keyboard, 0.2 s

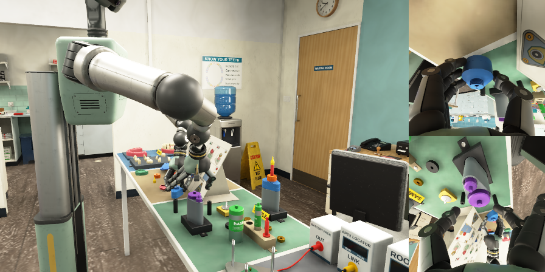R -29 366 1005, -4 92 40, -100 -1 -9, 63, tips 0 -42 144, 23 103 129, 0 39 147, -23 98 133. L -126 467 1257, -7 91 -41, 98 -1 -17, 51, tips 0 36 144, 23 -27 146, 0 -33 146, -23 -27 146. Base. Camera 525, 0 17 98, 100 0 0

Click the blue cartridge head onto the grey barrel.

R> d28 r22 s19 i1 e4 x1 L> x14
